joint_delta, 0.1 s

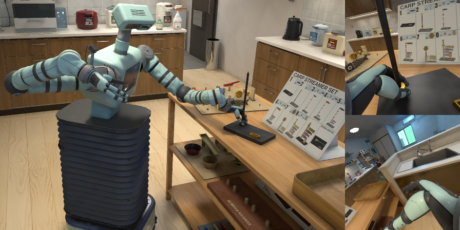R joints -65 53 100 131 128 -56 99, 296 -479 342, 72 57 -39, 53 -82 -21, 81, tips 13 -10 103, 18 89 104, 3 90 105. L joints 62 14 -32 80 29 -117 157, 676 88 37, 55 -22 -81, -38 -93 0, 10, tips 13 -33 105, 20 -50 105, 6 -62 105. Torso joints 166. Base. Camera 748 -1523 732, -24 89 -39, 96 27 3

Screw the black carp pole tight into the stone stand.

L499500500501500499501490t501485493i499508498m499509497 B500500500
